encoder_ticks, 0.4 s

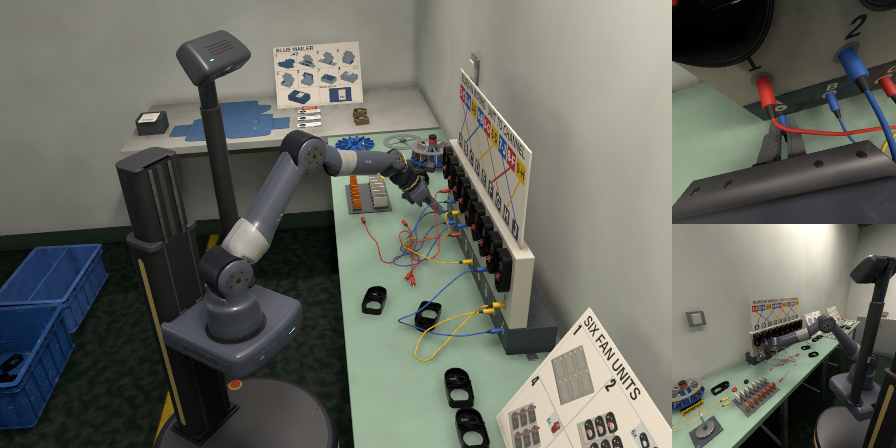R joints -73 53 56 -36 42 58, 346 646 50, 53 39 -75, 59 -81 0, 11. Torso joints 355. Base. Camera 1049 -874 956, -51 70 -49, 83 56 -6
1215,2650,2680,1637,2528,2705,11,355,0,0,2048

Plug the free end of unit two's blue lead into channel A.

1224,2669,2644,1653,2537,2680,0,355,0,0,2048
